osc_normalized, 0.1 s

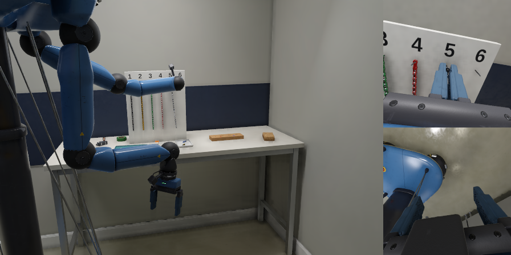R 318 -274 727, -15 -1 -99, 40 -91 -5, 94. L 816 273 1161, 52 86 0, 86 -52 0, 8. Base. Camera -299 -1099 1283, 66 71 -23, 73 -68 -2

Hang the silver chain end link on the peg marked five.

[0.000, 0.000, 0.000, 0.000, 0.000, 0.000, -1.00, 0.009, 0.017, -0.002, 0.000, 0.000, 0.000, 1.00, 0.000, 0.000, 0.000]
